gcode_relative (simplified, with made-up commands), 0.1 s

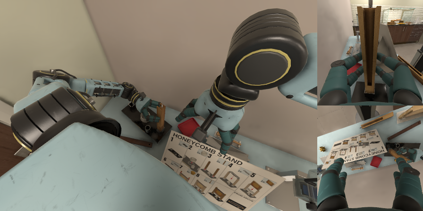R 283 44 1294, 0 0 -100, 0 100 0, 112, tips 19 -66 131, 19 66 131, -19 66 131, -19 -66 131. L 336 237 1050, 6 -98 -20, -100 -6 -1, 21, tips 19 18 130, 19 -19 131, -19 -19 131, -19 18 131. Base. Camera 107 48 1602, 42 35 -84, 65 -76 0

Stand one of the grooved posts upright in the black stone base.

T1 G91 G1 X-0.4 Y-0.1 Z0.1
T2 G91 G1 X0.0 Y0.0 Z0.0 A0.0 B0.0 C0.0 S6.7
T2 M100 (thumb) -0.4 21.5 12.5
T2 M100 (index) 0.0 -29.8 24.5
T2 M100 (middle) 0.0 -30.7 24.6
T2 M100 (ring) 0.0 28.9 24.9
